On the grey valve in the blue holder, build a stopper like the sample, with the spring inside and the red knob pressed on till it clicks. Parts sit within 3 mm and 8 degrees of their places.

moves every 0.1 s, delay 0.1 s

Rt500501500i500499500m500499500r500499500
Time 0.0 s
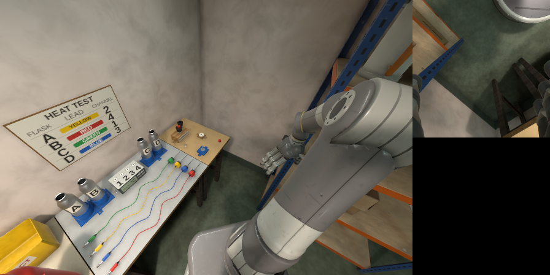C544 R601657362500600500402500481152t500408676i530590678m500590678r470590678e562532291

R493500501500499500500t500509500i500491500m500491500r500491500
R483499502500497500500t500512500i500488500m500488500r500488500
R470499503500495500500t500511499i500489499m500489499r500489499
R459499504500493500500t500508499i500490499m500490499r500490499
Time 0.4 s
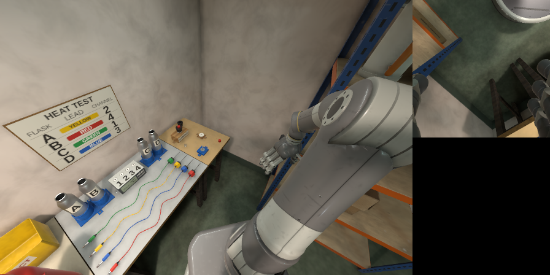C544 R593657363500600500403500477136t500419676i530578678m500578678r470578678e559530290

R452498506500491500500t500507500i500489500m500489500r500489500
R449498506499490501500t500506500i500488500m500488500r500488500
R449499506499491501500t500507500i500488500m500488500r500488500
R449499506500491501500t500508499i500488500m500488500r500488500
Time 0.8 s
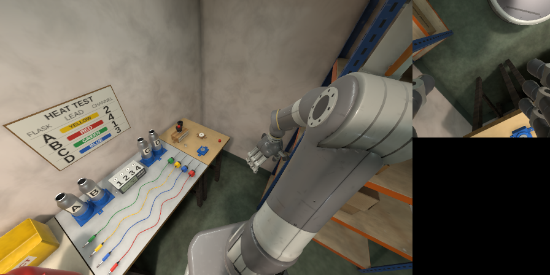C544 R571656366500600499407500464114t500427676i530564678m500564678r470564678e552528289

R448499505500490501500t500508499i500488500m500488500r500488500
R448499506500490501500t500509500i500488500m500488500r500488500
R449500506499491501500t500510500i500489500m500489500r500489500
R450499506499491501500t500511500i500495500m500495500r500495500
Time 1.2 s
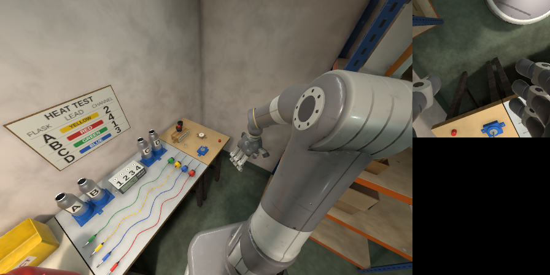C544 R548656368500600499413499450090t500436676i530549678m500549678r470549678e546528290

R449499506500491501500t500511500i500496500m500496500r500496500
R448500506500491501500t500511500
R449502506500492501500t500499500i500499500m500499500r500499500
R450505506500492502500t500505500i500495500m500495500r500495500
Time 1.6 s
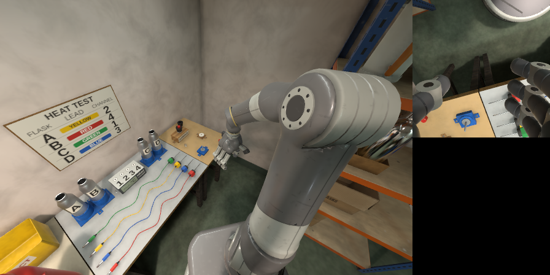C544 R525656371500600498421499439076t500447676i530546678m500546678r470546678e543529294

R450508506500491502500i500499500m500499500r500499500
R450512505500491501500e499510527
R451516505500491501500i500501500m500501500r500501500
R453519506500491501500t500503500i500501500m500501500r500501500
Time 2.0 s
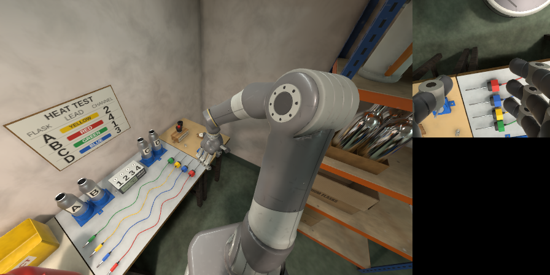C544 R503661374499600497430497429071t500450676i530545678m500545678r470545678e542533306

R454522506500491501500t500502500i500501500m500501500r500501500
R455524505500492501500
R456526505500492501500
R457526505501492501500
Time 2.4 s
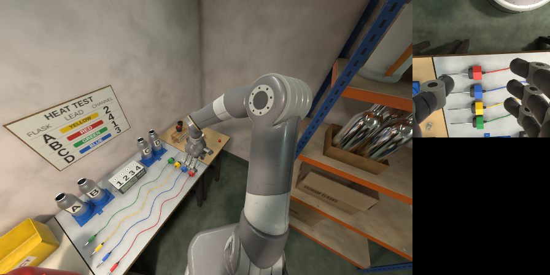C544 R483672376498600496440496420070t500452676i530545678m500545678r470545678e536541322

R457525505501492501500
R458524505500492501500
R465521504500494501500
R475515503501496501500
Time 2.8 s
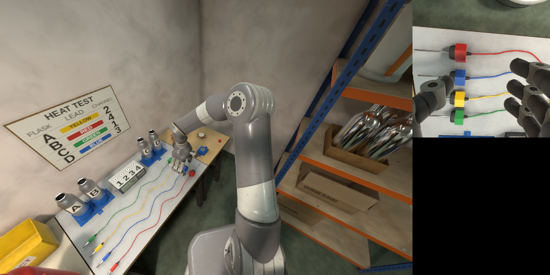C544 R465683378498600495449495414070t500452676i530545678m500545678r470545678e526552333

R486508501501497501500
hold
R500500501
hold
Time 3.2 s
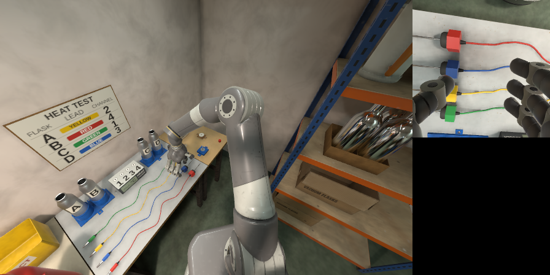C544 R461685379498600496452495413070t500452676i530545678m500545678r470545678e524554335

hold
B502500497
B506500488
B512500475
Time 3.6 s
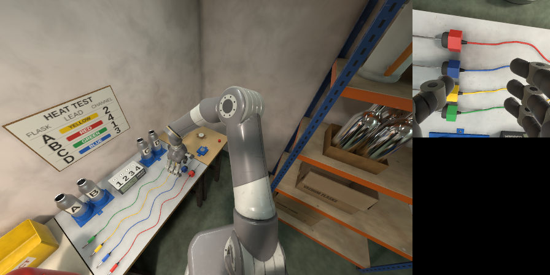C544 R461685379498600496452496413070t500452676i530545678m500545678r470545678e524554336

R501500502 B518499463
B524499453
R502500501 B528499445
B532498437
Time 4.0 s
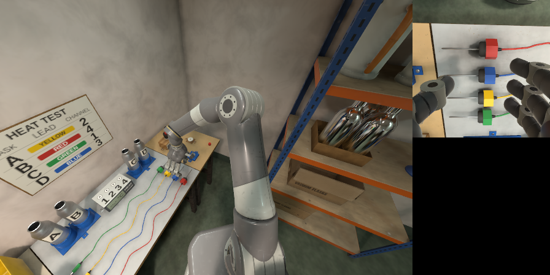C544 R461685379498600496451496413070t500452676i530545678m500545678r470545678e524553335

R501500501 B535498430
B537498428
B538497425
B538497424
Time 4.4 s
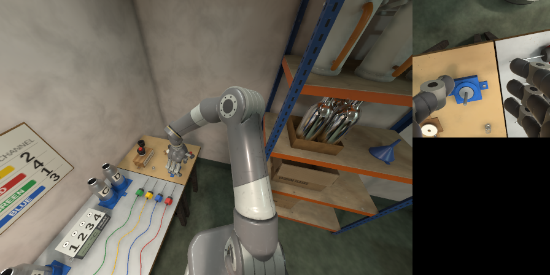C544 R462685379498600496451496413070t500452676i530545678m500545678r470545678e525554335

B537497428
B534498433
R500500499 B531498439
B528498446
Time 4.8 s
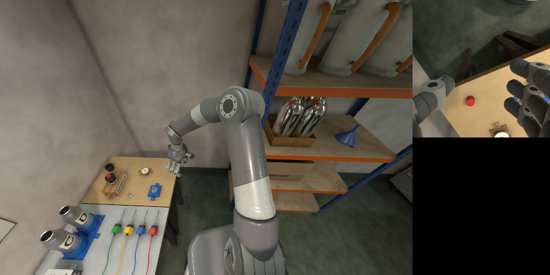C544 R462685379498600496451495413070t500452676i530545678m500545678r470545678e525554335

B523499455
B517499467
R499499498 B511499477
B506499489
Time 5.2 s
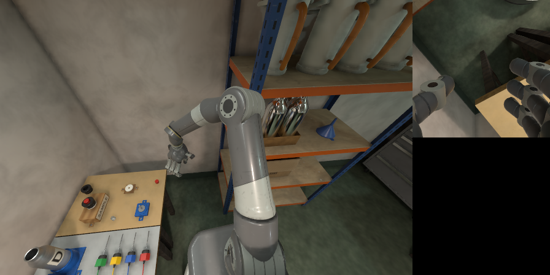C544 R462685379498600496451495413070t500452676i530545678m500545678r470545678e524554335

R499500499 B504499501
B508500514
B516500528
R499500501 B524500541
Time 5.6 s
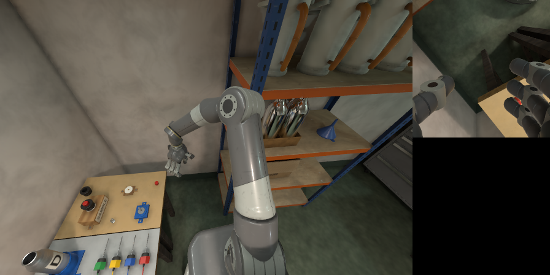C544 R461685379497600496452495413070t500452676i530545678m500545678r470545678e524554336

R498500500 B531501554
B536502565
B540502570
B542503573
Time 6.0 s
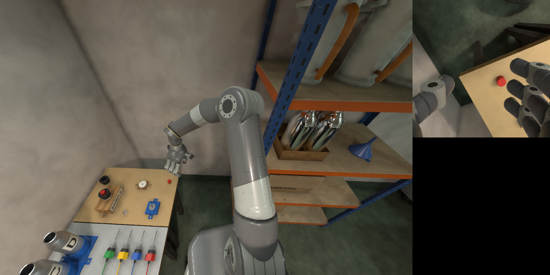C544 R461685379498600496452495413070t500452676i530545678m500545678r470545678e524554335

B544503577
R499500499 B544503576
B542503572
B539503567
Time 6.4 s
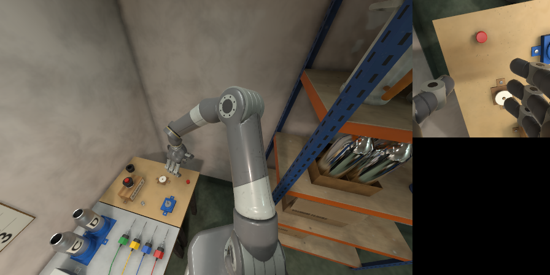C544 R461685378498600496451495413070t500452676i530545678m500545678r470545678e524554335

B534502558
B528502548
R501500500 B521501537
R501500500 B514501522
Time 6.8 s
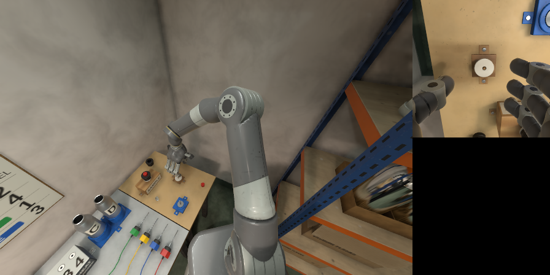C544 R461685378498600496451495413070t500452676i530545678m500545678r470545678e524554335

B507501509
R502499501
hold
hold
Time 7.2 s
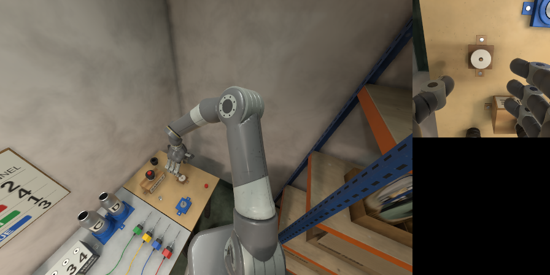C544 R461685379498600496451495413070t500452676i530545678m500545678r470545678e524554336

hold
R500496500
R500495500
R499505499
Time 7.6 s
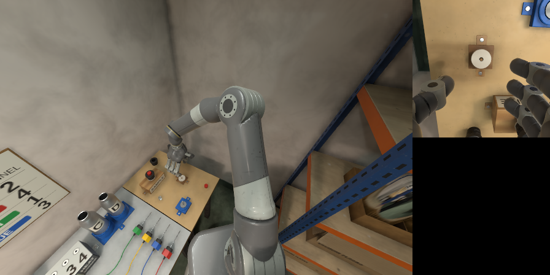C544 R461684379498600496451495413070t500452676i530545678m500545678r470545678e524553335

R498518499
R498530500
R498536500
R498533499
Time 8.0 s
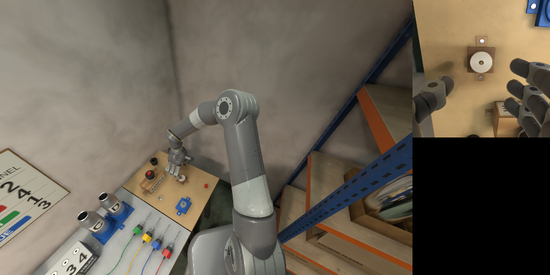C544 R460695379498600496451495413070t500452676i530545678m500545678r470545678e521559340

R499523499
R499511499
R500503499
hold
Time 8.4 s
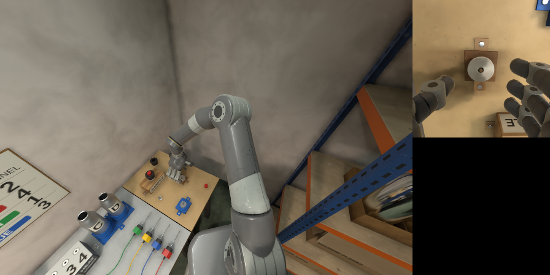C544 R460702378498600496451495413070t500452676i530545678m500545678r470545678e519563343

hold
R501507500t500504500i500496500m500496500r500496500
R501516500t500505500i500495500m500495500r500495500
R501522499t500505500i500495500m500495500r500495500
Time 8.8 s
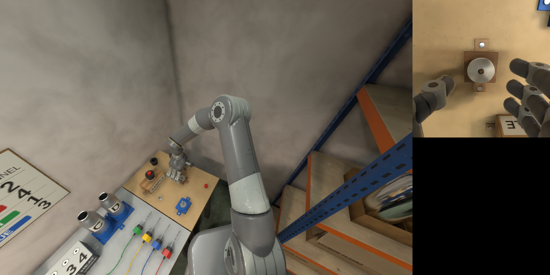C544 R460705378498600496451495413065t500454676i530543678m500543678r470543678e519565344

R501523499t500503500i500499500m500499500r500499500
R501519499t500510498i500495499m500495499r500495499
R500513500t500504500i500498500m500498500r500498500
R500506500t500509498i500495499m500495499r500495499
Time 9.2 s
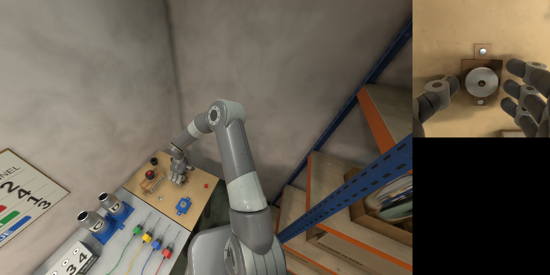C544 R460714378498600496452495413054t500461675i530538678m500538678r470538678e517570347

Rt500497500i500501500m500501500r500501500
hold
Rt500495501
Rt500504501i500496501m500496501r500496501
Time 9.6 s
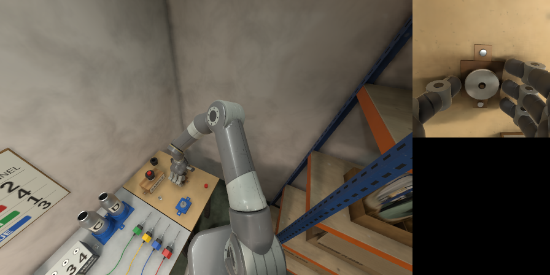C544 R460714378498600496451495413056t500459675i530539678m500539678r470539678e516570347

Rt500508501i500490501m500490501r500490501
Rt500502500i500499500m500499500r500499500
Rt500506499i500497499m500497499r500497499
Rt500501500i500499500r500499500
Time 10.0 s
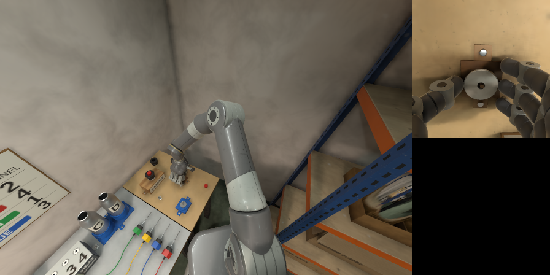C544 R460714378498600496451495413047t500464676i530534678m500534678r470534678e516570347

Rt500505499i500496500m500496500r500496500
Rt500507498i500495499m500494499r500495499
Rt500509498i500495499m500494499r500495499
R500499500t500507498
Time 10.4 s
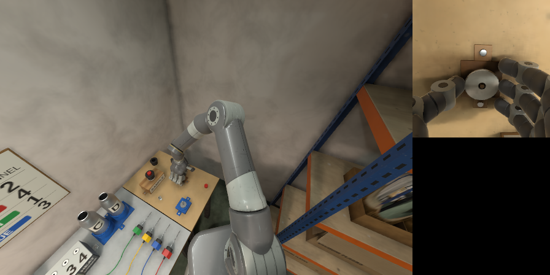C544 R460714378498600496451495413043t500467675i530529677m500533678r470529677e516570347

R501493498t500507499m500492499
R501484494i500498500r500498500
R503474486m500491498
R504467477i500498500m500490498r500498500
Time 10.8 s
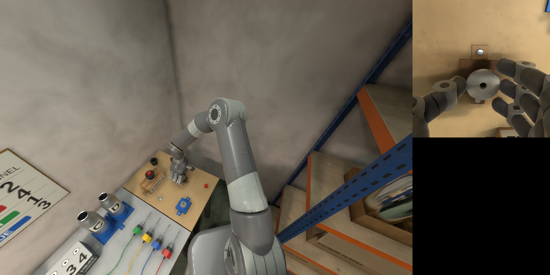C544 R461707375498600496451496413043t500469675i530526677m500534679r470526677e518564343

R505465467
R507468460
R508477454
R508487450
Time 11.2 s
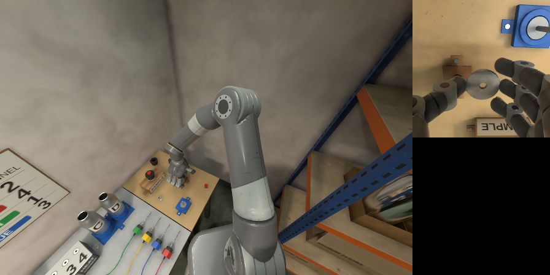C544 R464694358497600497451496413042t500468675i530525677m500534678r470525677e522549330

R508496450m500490498
R508500452
R507502462
R505503474
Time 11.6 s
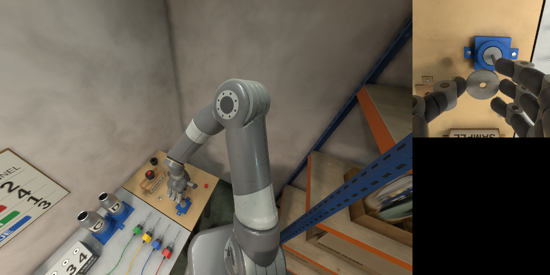C544 R467693338498600497451496413042t500468675i530525677m500534678r470525677e520542321

R502503487t500505499
hold
R500500500
hold
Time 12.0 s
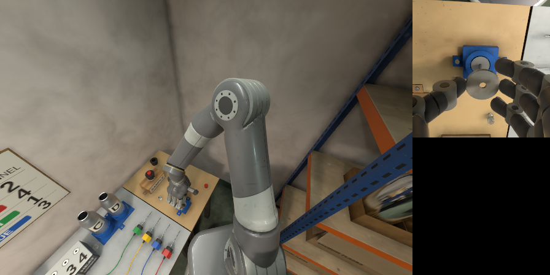C544 R468694334498600496451496413042t500468676i530525677m500534678r470525677e519541320

R500501500
R501507500499500501500
R501512501497499502500
R501513501t500505499i500501500r500501500
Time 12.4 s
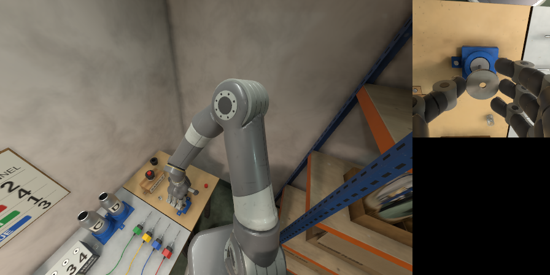C544 R468697335496600494452493413042t500468676i530525677m500534678r470525677e520544323

R501512501
R500509499
R500507500
R500507500t500506499
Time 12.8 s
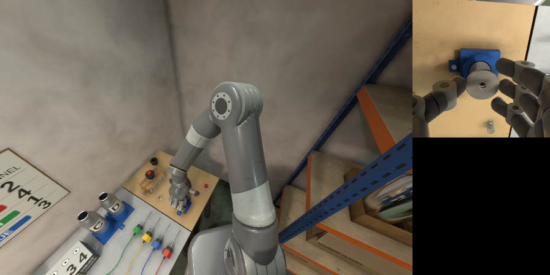C544 R468701335496600493452492412043t500468676i530526677m500534678r470526677e518546326

R500508500i500499500r500499500
R500511500
R500514500
R500514500
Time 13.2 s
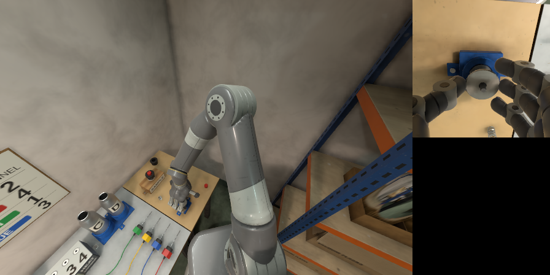C544 R468706335496600493452492412042t500468676i530525677m500534678r470525677e514549329

R501512500t500505498i500501500m500492498r500501500
R501508500t500504499
R500504500
Rt500505499m500491498
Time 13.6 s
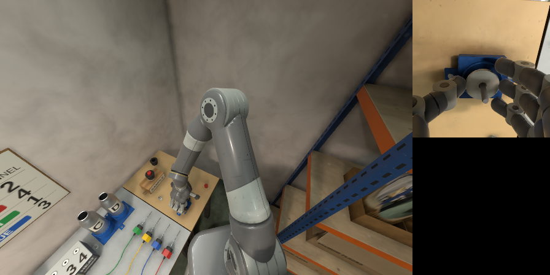C544 R468710335496600493452492412043t500468676i530526677m500534678r470526677e512552331

Rt500506499i500499500r500499500
Rm500490498
Rt500507498
Rt500505499m500493499
Rt500502500m500498500
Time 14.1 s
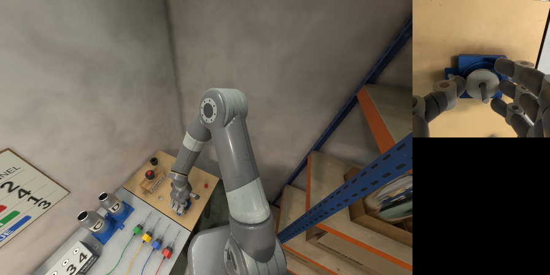C544 R468710335496600494452492412043t500468676i530525677m500534679r470525677e512552330

Rt500499500i500501500m500501500r500501500
Rt500497500i500503500m500502500r500503500
Rt500496500i500505500m500503500r500505500
Rt500495500i500505500m500504500r500505500
Rt500487500i500514501m500510500r500514501
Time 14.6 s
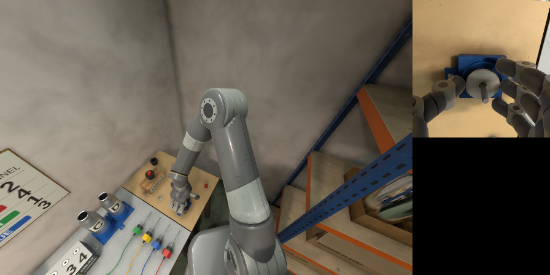C544 R468710335496600494452492412049t500465676i530529677m500537679r470529677e512552330

Rt500488500i500515501m500510499r500515501
Ri500513501m500506499r500513501
hold
Ri500503500r500503500
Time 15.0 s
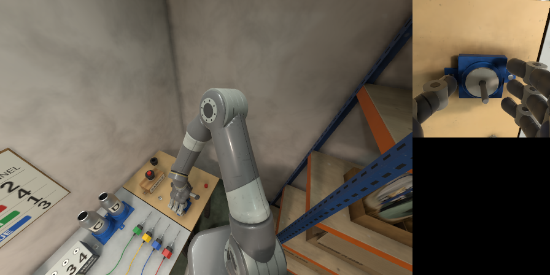C544 R468710335496600493452492412069t500454676i530544678m500546678r470544678e512552330

hold
R500499500
R498490502
R495479507
R488471516
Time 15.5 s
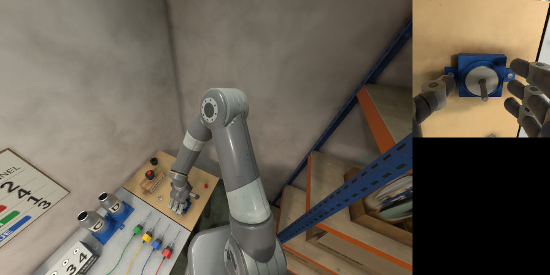C544 R467707335496600494452492412070t500453676i530545678m500546678r470545678e515549329

R480468525
R475469531501500501500
R472471534
R471474536
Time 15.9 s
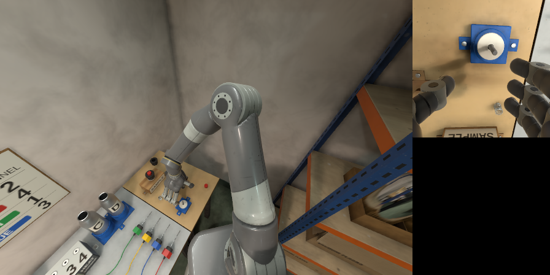C544 R458693347495600495452493412070t500453676i530545678m500546678r470545678e519547328

R469478538501501501500
R468483539
R468486540501500501500
R468490541501500501500
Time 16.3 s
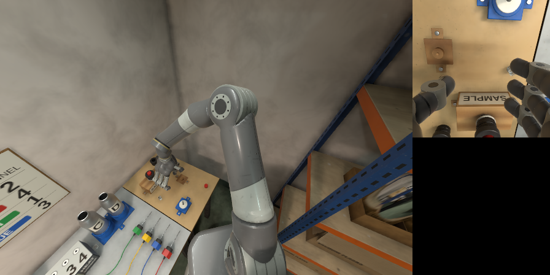C544 R444684364494600496452493413070t500453676i530545678m500546678r470545678e516553333

R467494541502500501500
R466498542
R466500541502500501500
R467505541502500502500
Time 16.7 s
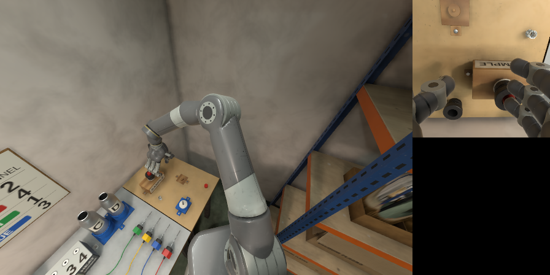C544 R430681382493600497452494412070t500453676i530545678m500546678r470545678e506565341

R468510540502500502500
R469518539
R470524537502500501500
R474529532
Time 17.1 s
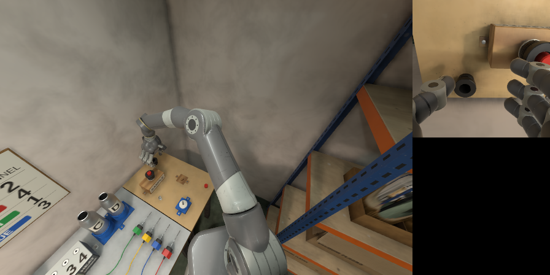C544 R416687400492600498452494412070t500453676i530545678m500546678r470545678e493585347

R478531528502500501500
R483528521
R489522515502500501500
R495512508
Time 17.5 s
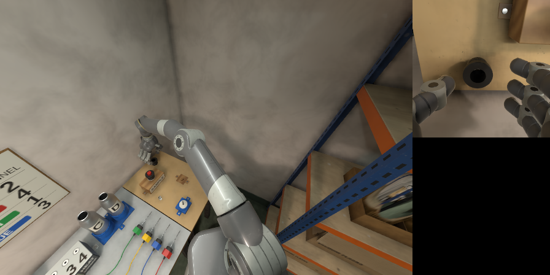C544 R407699411492600498452494412070t500453676i530545678m500546678r470545678e482605347

hold
hold
hold
R499511500t500501500
